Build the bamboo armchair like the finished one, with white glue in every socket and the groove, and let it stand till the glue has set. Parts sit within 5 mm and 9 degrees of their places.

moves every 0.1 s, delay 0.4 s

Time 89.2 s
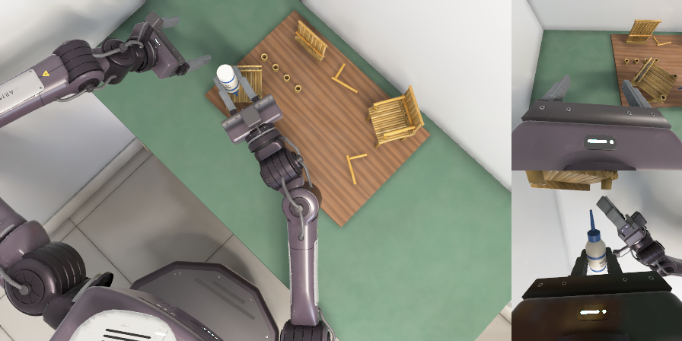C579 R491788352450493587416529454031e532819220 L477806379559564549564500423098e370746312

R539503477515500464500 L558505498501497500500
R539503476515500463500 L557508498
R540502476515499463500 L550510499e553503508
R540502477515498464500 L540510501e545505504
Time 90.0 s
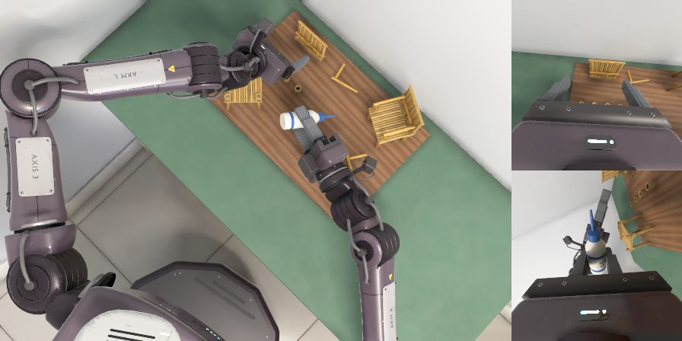C579 R527791332452508588497599489031e566804198 L525810380554564554571500429098e416740328

R540503476514494463500
R540503476514494464500
R540502477514494464500 L499499500
R539503478513493464500
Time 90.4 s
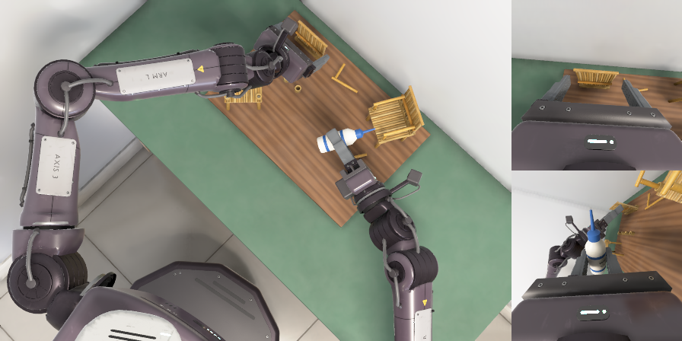C579 R543792323453514587545589509031e575792185 L529814382554564554571500429098e422742328

R537503478512492465500
R534502479511492468500
R526502484509493476500
R517501490506495484500
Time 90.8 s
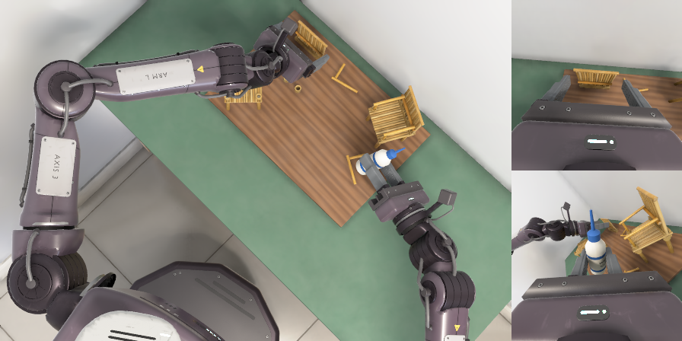C579 R561794313455521587582548531031e579779175 L529814382554564554571501429098e422742328

R508500495503498491500
hold
hold
hold
